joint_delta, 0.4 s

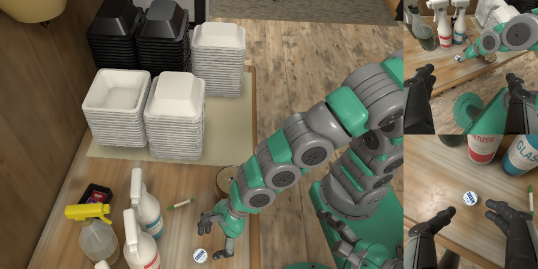R joints -16 1 -6 32 26 8 70, 528 -64 86, 40 12 -91, 30 -95 0, 54, tips 0 -36 146, 12 35 147, -12 35 147. L joints -2 -10 17 31 0 18 65, 381 73 338, 43 -58 -69, -64 -73 22, 126, tips 0 75 145, 12 -74 147, -12 -74 147. Camera 591 265 911, -8 -64 -76, -99 12 0

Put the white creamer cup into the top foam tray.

R497510508502500487494499t500500500i500500500m500500500
